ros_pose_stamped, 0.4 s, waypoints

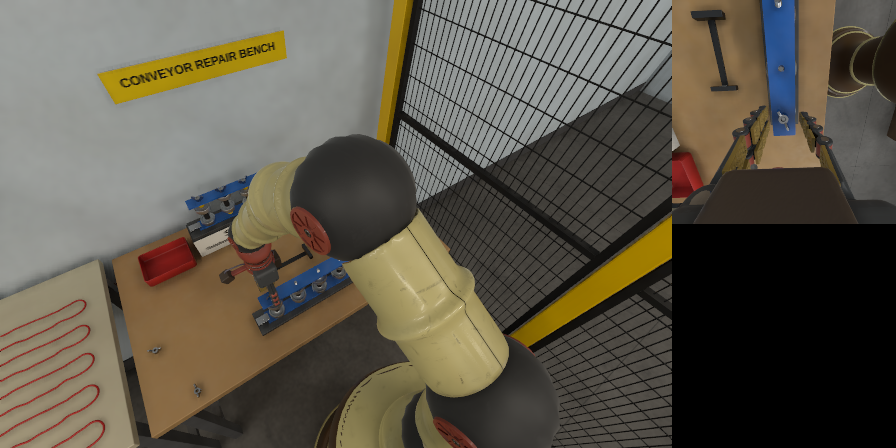R 463 227 148, 0 0 -100, -96 -26 0, 50. Base. Camera 48 172 937, 59 -19 -78, -30 -95 0
pose: {position: {x: 0.4630, y: 0.2268, z: 0.1483}, orientation: {x: 0.795, y: -0.607, z: -0.001, w: 0.001}}
gripper: {position: 0.0504}
base: {forward: 0.0000, left: 0.0000, turn_left: 0.000}

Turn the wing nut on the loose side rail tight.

pose: {position: {x: 0.4627, y: 0.2272, z: 0.1476}, orientation: {x: 0.795, y: -0.606, z: -0.001, w: 0.002}}
gripper: {position: 0.0066}
